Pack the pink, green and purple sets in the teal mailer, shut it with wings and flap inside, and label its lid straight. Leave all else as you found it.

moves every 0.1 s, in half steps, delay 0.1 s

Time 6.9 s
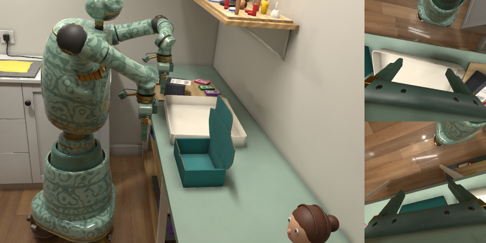C526 R478661552499600500488500599110e422569523 L490649641500600500489500599110e481590712

hold
B501502495
B503507482
B507514466
B510520450
R500498502 L500500502 B512525439
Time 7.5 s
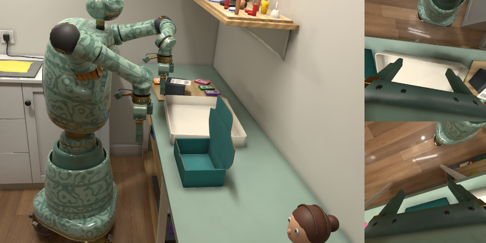C526 R472661550499600500495500600110e417569525 L491649638500600500496500600110e485590710

B513527433
B514528432
B513526436
B511522446
B508516459
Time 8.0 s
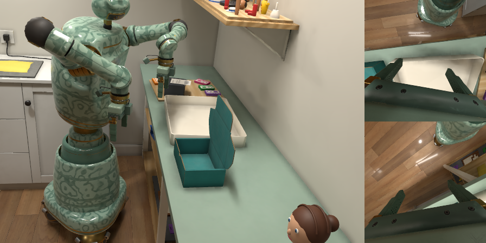C526 R454661547499600500519500598110e394569536 L493649628500600500520500598110e504590700

B505510476
hold
hold
hold
R498500500
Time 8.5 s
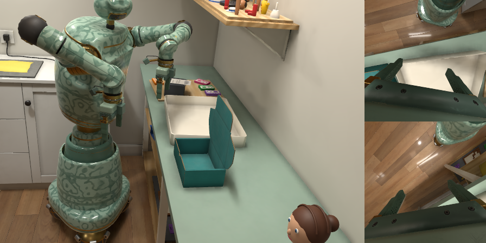C526 R449661546499600500525500597110e387569540 L493649625500600500526500597110e510590695

hold
hold
R503500512514530497500 L505502520500496500462
R507500522528560494500 L513504541500492500500
R514500525536572494500 L520506559500488500500
R516498523536572496500 L522508569500486500500
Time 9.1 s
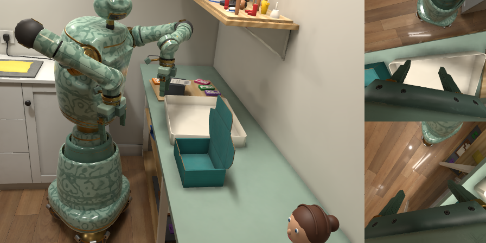C526 R450661549504599513551487585110e385572539 L495649631500600500522500598072e511590699

R517498521536572496500 L525508577500482500500
R519496519538572498500 L527508584500482500500e510508588
R523494517538570500500 L528510588502482500500
R525492514538570500500 L530512588502482500500
R527490510540568501500 L530510586500480500500
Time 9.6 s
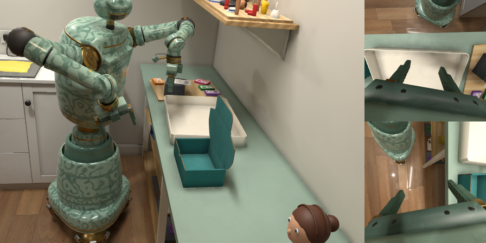C526 R456660554523590537590466528110e378579538 L502652652500600500506500600072e514591721

R527490508542568501500 L528510586500482500500
R528490506542568501500 L530510586502482500500
R528488502542566503500 L530510586502482500500
R530486498544564503500 L530510588502482500500
R530486496546566503500 L530510588502482500500e467522584
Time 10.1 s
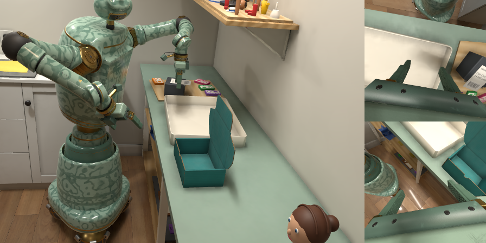C526 R463657556548574547586472457110e373583538 L510655675500600500489500599072e510593745

R530488494548564505500 L530510586502482500500e465528578
R528488492548562505500 L530510586500480500500e459524575
R529488488548562505500 L530510586500480500500
R527488484550562505500 L530508588502482500500
R525490482552560505500 L528510588502482500500
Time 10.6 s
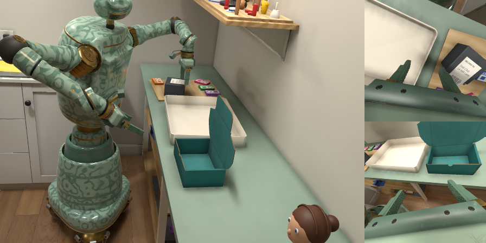C526 R472654554572556541545506411110e370586538 L518658698500600499472500596072e499599766

R525492480552560505500 L530510586502482500500
R525494478554558505500 L530510586500482500500
R523496477555558507500 L530510586500482500500
R521498477557558506500 L530510586502482500500
R518498475557556506500 L528510586502482500500
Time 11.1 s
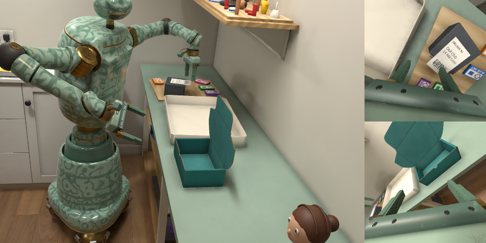C526 R478653548587545522493554416110e367592538 L526661721500600499456500590072e487605780

R516498473557554506500 L528510586502482500500
R514500473559554506500 L530510586500480498500
R514500473559554506500 L530510586500480498500
R514500471559552506500 L528510586502482500500
R512502473561552506500e505534492 L530510586502482500500
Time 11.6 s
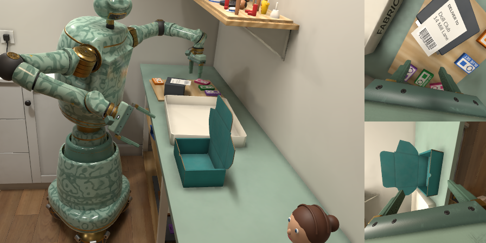C526 R483653541589545500458585468110e366600537 L534664744500600500441500581072e477609787

R510502475561554506500 L530510586500482500500
R507500482559554508500 L530508586500482498500
R505500484559552508500 L530510586502482498500
R501500488559552508500 L530510586502482500500
R495500490559554508500 L529510584500482500500
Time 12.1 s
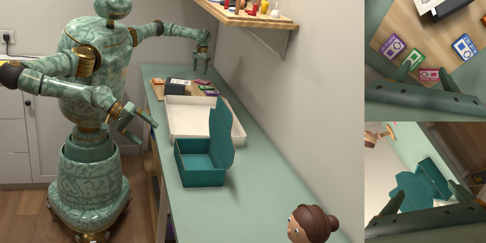C526 R485653535582555486453579539110e369607534 L542667768500600500429500570072e473611789

R490500497559554508500 L529510584500482498500
R486500503559554510500 L529508582502482498500
R479500509559552512500e512506495 L524506567502484500500
R473498512559552512500 L519506549502488498500e518492493
R467496516559554512500 L515504539502492498500e515492491
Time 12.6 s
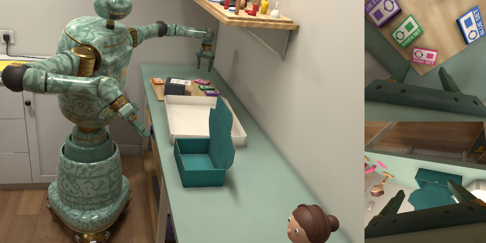C526 R481654535567572483481539590110e373608532 L549669788499600500418500558072e477611787

R465496518553550513500 L512500533500494498500
R477498516535532510500 L505502520500496500500
hold
R500500500
L500498500
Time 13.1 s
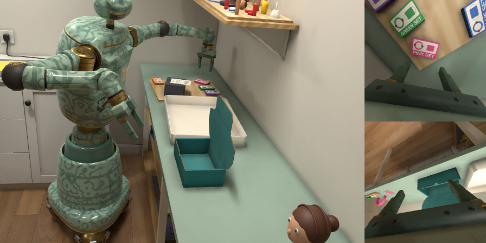C526 R476653538557581489507508599110e373607532 L551670794500600500416500554072e480610785

hold
L500500500500504500500
L498506496500524500500
L497512492500548500500
L495516490500558500500
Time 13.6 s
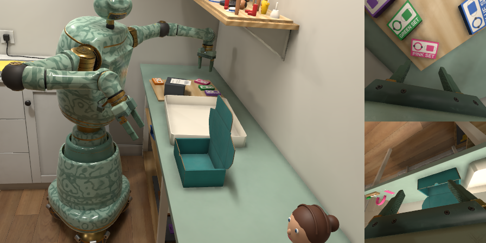C526 R476653538557581489507509599110e373607532 L551671793500600500423500564072e480610785

L497516490500560500500
L497516490500560498500
L497516490500560498500
L495516492502560500500
L495516492502560500500
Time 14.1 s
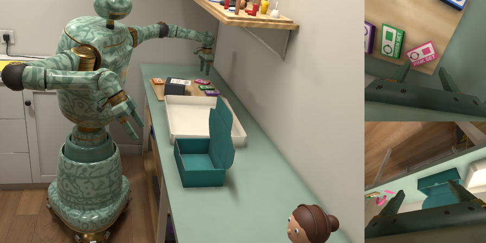C526 R476653538557581489507509599110e373607532 L551675791500600500464500593072e479612786

L497516490500560500500
L497514490500560500500
L497516490500560500500
L495516490500560500500
L495516490500560498500
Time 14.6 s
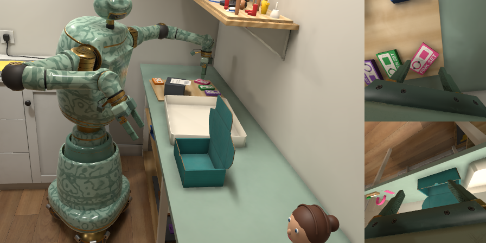C526 R476653538557581489507509599110e373607532 L550679788500600500518500598072e479614786

L497516492500556498500
L498524496500534500500
L500534498500512500500
L500536500e510500495
L500528500e510498495
